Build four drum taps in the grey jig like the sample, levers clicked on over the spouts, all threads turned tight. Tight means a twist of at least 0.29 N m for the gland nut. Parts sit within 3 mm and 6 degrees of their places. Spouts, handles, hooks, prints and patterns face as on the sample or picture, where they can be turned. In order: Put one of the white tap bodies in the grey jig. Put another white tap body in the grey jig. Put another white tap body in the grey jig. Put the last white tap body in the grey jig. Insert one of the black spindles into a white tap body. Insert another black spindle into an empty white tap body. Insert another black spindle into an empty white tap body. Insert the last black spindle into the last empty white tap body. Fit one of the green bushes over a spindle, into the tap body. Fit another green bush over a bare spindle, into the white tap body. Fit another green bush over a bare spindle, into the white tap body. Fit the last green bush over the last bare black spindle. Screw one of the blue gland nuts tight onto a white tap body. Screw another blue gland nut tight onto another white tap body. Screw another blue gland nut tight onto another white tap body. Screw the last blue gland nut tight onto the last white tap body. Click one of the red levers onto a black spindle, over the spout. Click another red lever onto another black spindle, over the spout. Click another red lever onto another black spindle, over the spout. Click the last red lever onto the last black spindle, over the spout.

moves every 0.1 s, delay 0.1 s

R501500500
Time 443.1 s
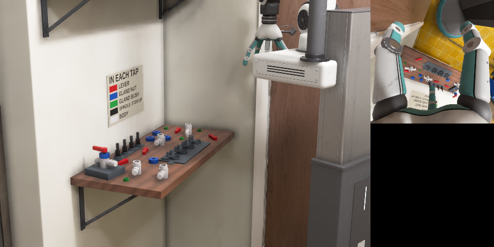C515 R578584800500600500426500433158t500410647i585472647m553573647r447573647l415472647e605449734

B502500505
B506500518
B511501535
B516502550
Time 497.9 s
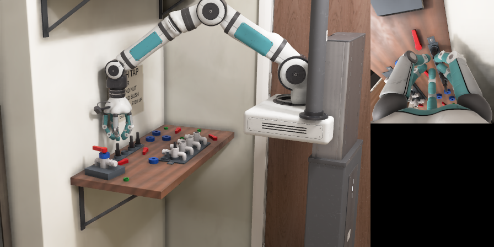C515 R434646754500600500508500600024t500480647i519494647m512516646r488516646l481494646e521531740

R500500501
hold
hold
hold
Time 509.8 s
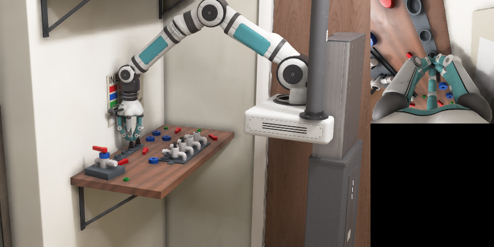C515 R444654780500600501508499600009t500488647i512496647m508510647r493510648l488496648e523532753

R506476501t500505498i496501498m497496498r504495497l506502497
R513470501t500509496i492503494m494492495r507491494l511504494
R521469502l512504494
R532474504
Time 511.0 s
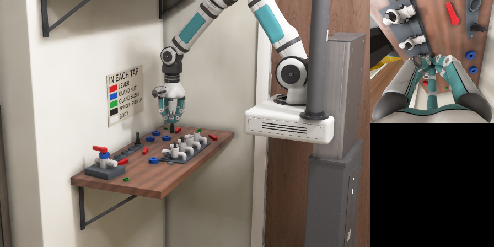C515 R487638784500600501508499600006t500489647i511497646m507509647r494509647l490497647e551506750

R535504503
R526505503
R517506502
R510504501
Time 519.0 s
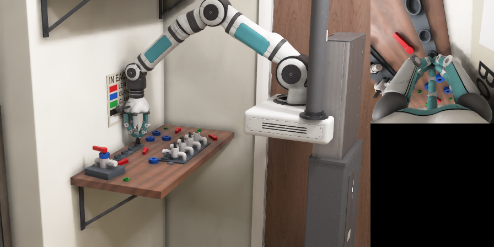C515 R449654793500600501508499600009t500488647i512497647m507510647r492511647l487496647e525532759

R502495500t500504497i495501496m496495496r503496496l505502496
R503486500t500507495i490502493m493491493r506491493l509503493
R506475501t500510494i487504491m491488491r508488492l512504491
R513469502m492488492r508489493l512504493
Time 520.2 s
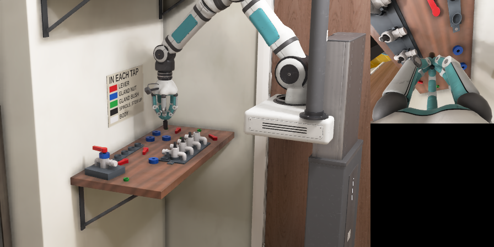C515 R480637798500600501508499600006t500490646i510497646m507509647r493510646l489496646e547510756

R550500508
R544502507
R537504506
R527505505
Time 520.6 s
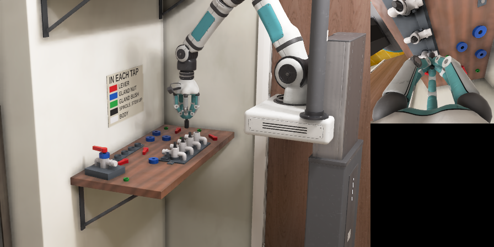C515 R500638801499600501508499600006t500490646i510497646m507509647r493510646l489496646e558504756

R518506503
R510505501
R505502500
hold
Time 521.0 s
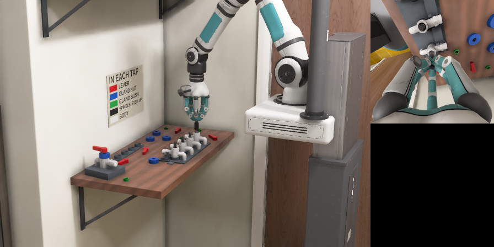C515 R509641803500600501508499600006t500490646i510497646m507509647r493510646l489496646e561503757

hold
hold
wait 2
R501502500501500501500
R500504499502500501500
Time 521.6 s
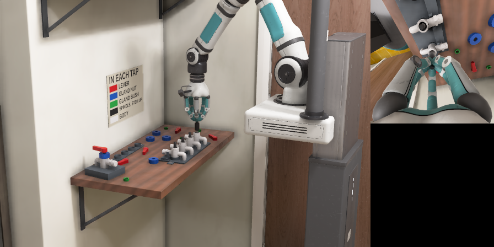C515 R509641803500600501508499600006t500490646i510497646m507509647r493510646l489496646e561503757

R501504499
R501504499
R501505500m491489492r507491493l511505493
R501506500
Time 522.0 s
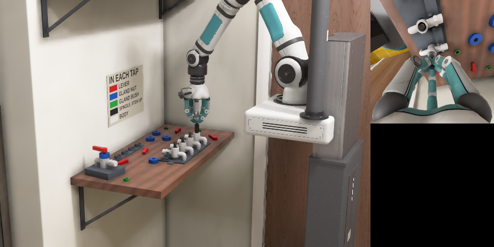C515 R509643803499600502508498600006t500490646i510497646m507509647r493510646l489496646e560504757

R501509500
R501512500
R501514500
R501514500
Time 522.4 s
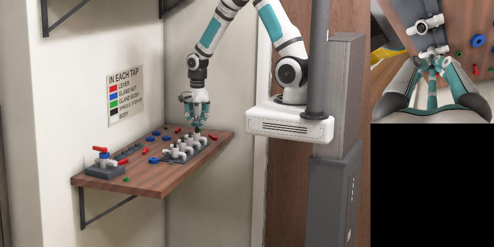C515 R509647803499600502508498600006t500490646i510497646m506509647r493510646l489496646e558505759

R501511500
R501507500
R501503500
hold
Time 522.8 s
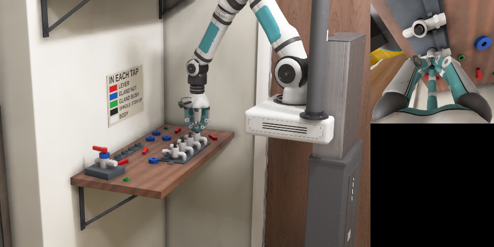C515 R509652803499600502508498600006t500490646i510497646m506509647r493510646l489496646e555508761

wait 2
R501500500t500504498i494502497m496494496r504495497l506503497
Rt500501500i500499500m500499500r500499500l501500500
R501500500t500499500m500501500r500501500l499500500
Ri501500500m500501500r500501500
Rt500499499m500501499r499501499l499500499
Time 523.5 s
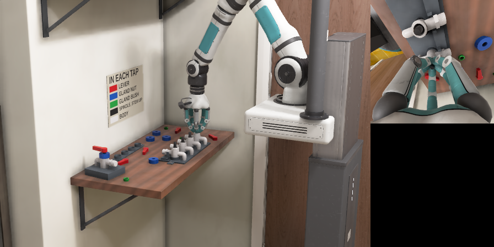C515 R509652803499600502508498600009t500488647i511497647m507510647r492511647l488496647e555508761

Rt500499499i501500499m501501499l499500499
Rt500495499i504498499m503504499r497504499l495498499
Rt500492500i508497500m505507500r495507500l491497500
Rt500491500i509497500m505507500r495507500
Rt500494501r497505501l495498501
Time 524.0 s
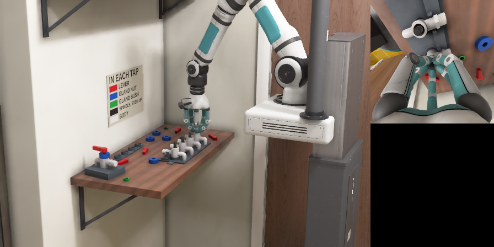C515 R509653803499600502508498600017t500484646i514496646m509514646r490514645l484495646e555508761

R501498500r499502501
R501497500
R499492502
R497484505
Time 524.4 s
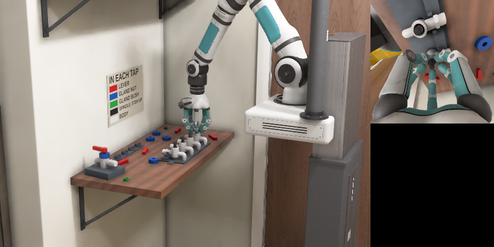C515 R509652803499600502508498600029t500478647i521494646m513518646r487519646l479493647e555508761

R491481513500499500500
R483485522500498500500
R477496529499498500500
R475508532499497500500
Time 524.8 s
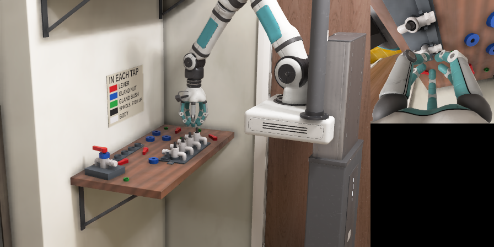C515 R504646808499600502507498600029t500478647i521493646m513518646r487519647l479493647e556508761

R479519529499497500500
R485526521499497500500
R491526512
R496521506500499500500
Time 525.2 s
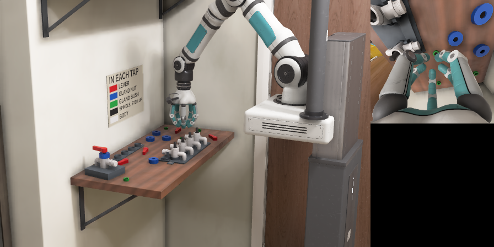C515 R495653820500600500502500600029t500478647i521493646m513518646r487519647l479493647e547518771

R499514502
R501508500
R501503500
R501501500
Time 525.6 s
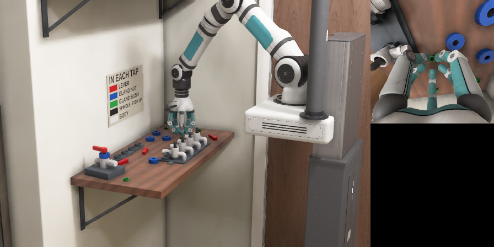C515 R494660822500600500501500600029t500478647i521493646m513518646r487519647l479493647e544523774

hold
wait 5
R500499499
hold
hold
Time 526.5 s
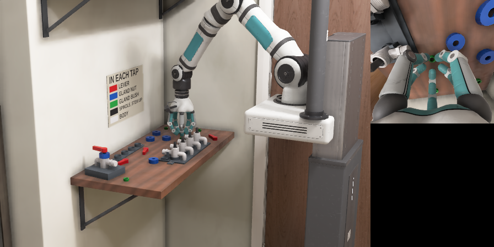C515 R494661822500600500502500600029t500478647i521493646m513518646r487519647l479493647e544523774

hold
R501503500
R501507500
R501509500
R501508500
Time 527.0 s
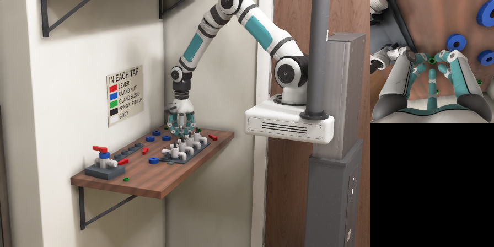C515 R494662821500600500502500600029t500478647i521493646m513518646r487519647l479493647e543524775

R501506499
R501504499
R501502500
hold
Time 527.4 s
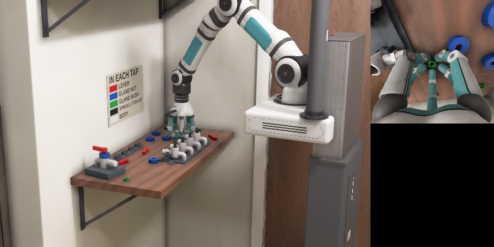C515 R494665821500600500502500600029t500478647i521493646m513518646r487519647l479493647e542525776

hold
hold
R501501500t500504500i497501500m499497500r502497500l503501500
R501502500t500505500i496501500m498496500r503496500l505502500
Rt500505500r503496500
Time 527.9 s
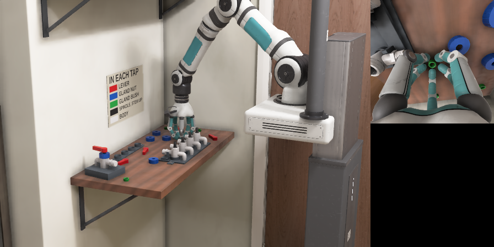C515 R494666821500600500502500600027t500479647i520494646m513517646r488518647l480493647e542526776

Rt500505500i496501500m497496500r503496500l505502500
R501502500t500505500i496501500m497496500r503496500l505502500
Rt500505500i496501500m497496500r503496500l505502500
Rt500502500i495501500m498498500r503495500l505502500
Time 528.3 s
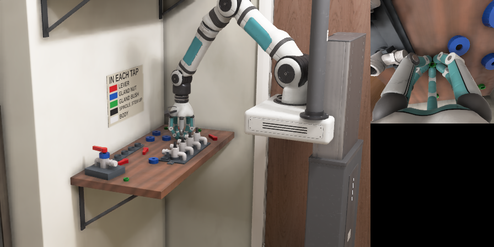C515 R494666821500600500502500600016t500485647i516495647m510514647r491513647l485495647e542526776

Rt500500499i497501500m500500499r500500499l500500499
Rt500505497i495502497m496495496r503495496l506502496
Rt500509495i491503494m493491494r506492494l510504494
R502501499t500511495i489504493m492489493r508489493l514505493
R502497499r508489493l513504493
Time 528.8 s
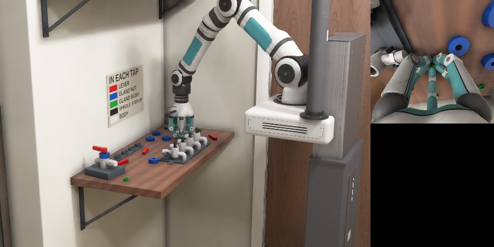C515 R493666821500600500501500600014t500486646i514495646m510513646r491513646l486496647e542526776

R502486499t500509496
R503472497
R507462492
R511459487
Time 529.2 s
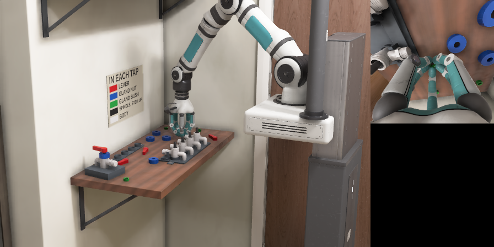C515 R494660821500600500502500600014t500487647i514496646m510512646r492512646l486496647e544522774

R517463480
R521471474
R524483472t500509495m491491494
R523494473
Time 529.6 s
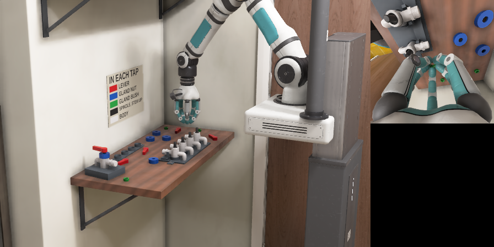C515 R500645813500600500502500600013t500486647i514496646m510512646r492512646l486496647e554510764

R518502479
R513505485
R507505492
R504503496
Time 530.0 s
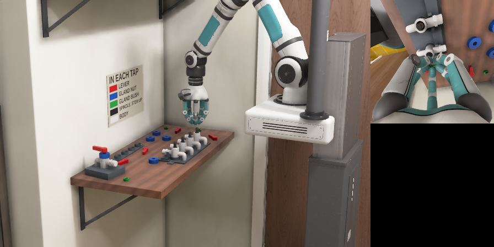C515 R508644804500600500501500600014t500487647i514496646m509513647r491512646l487496647e559505759

R502501499
hold
hold
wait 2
R501501500
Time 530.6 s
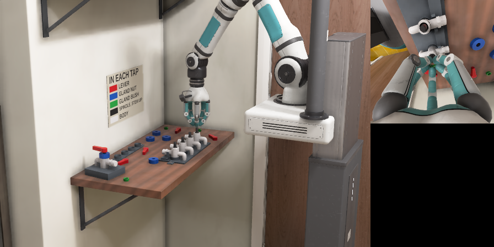C515 R509645803500600500502500600014t500487647i514496646m509513647r491512646l487496647e558505759

R502502500
R502503500i490504494m491490493l513502493
R501505500
R501506500
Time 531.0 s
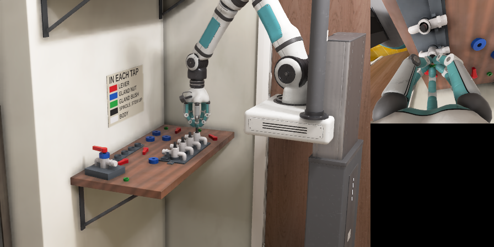C515 R509647803500600500502500600014t500487647i514496646m509513647r491512646l487496647e558506759

R501506500
R501507499m492489493l512504493
R501509499
R501508500i489501494m493489493r510491493l512505493
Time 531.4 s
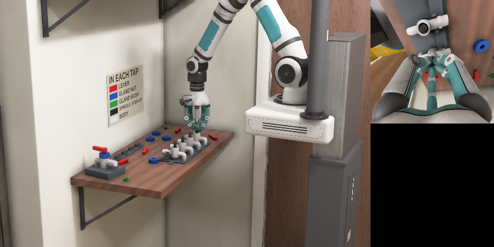C515 R509650802500600500502500600013t500487647i514497646m508513647r490512646l487495647e556507761

R501506501
R501504500
hold
hold
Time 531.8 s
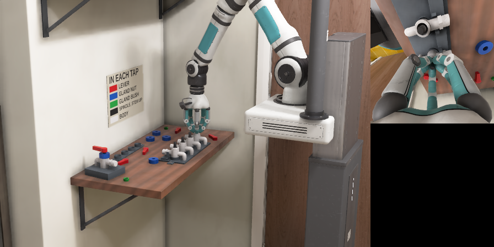C515 R509653803500600500502500600013t500487647i514496646m509512647r491512646l487496647e555508762

R501500500
hold
hold
Rt500505498i495502497m495495497r504494497l507502497
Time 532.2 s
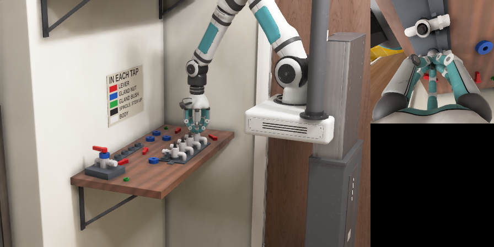C515 R509653802500600500502500600013t500487647i513495646m510512647r492513646l487496647e555508762

R501501500t500501500i500501500m499500500r499500500l501500500
Rt500499500i501500500m500501500l499500500
Rr499501500
Rt500499499i500499499m500500499l498499500
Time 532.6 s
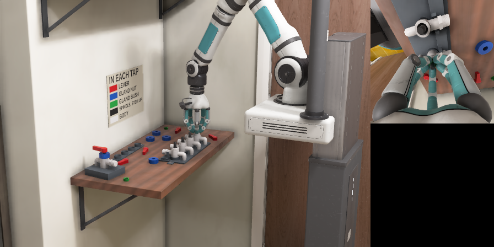C515 R509653803500600500502500600017t500485647i516495647m511514647r491514647l486496647e555508762

Rt500499499i500499499m500500499r499501499
Rt500494499i504498499m503504499r497504499l494498500
Rt500492500i508497500m504506499r496505500l490497501
Ri506498501l491497501
